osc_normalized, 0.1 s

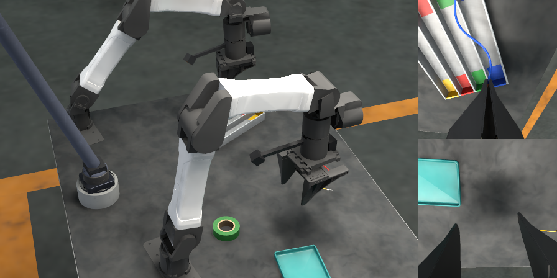R 336 -338 135, 1 1 -100, 1 100 1, 75. L 435 160 92, 6 -1 -100, 24 97 0, 2. Camera -349 -1251 1152, 37 70 -61, 88 -48 -2

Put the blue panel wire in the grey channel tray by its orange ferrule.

[0.000, 0.000, 0.000, 0.000, 0.000, 0.000, -1.00, -0.005, 0.008, -0.058, 0.001, 0.010, -0.009, 1.00]
